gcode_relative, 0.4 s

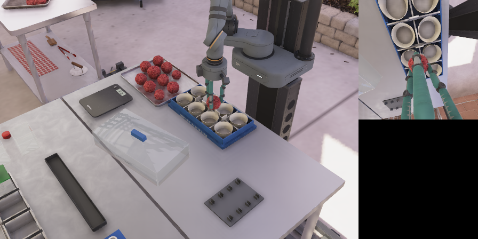R 386 61 123, -1 -1 -100, -87 -50 1, 48. Base. Camera 1223 943 1092, -44 -60 -66, -78 62 -5

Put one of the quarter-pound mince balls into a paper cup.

G91 G1 X23.6 Y79.5 Z-1.9 A0.0 B0.0 C0.0 S47.6
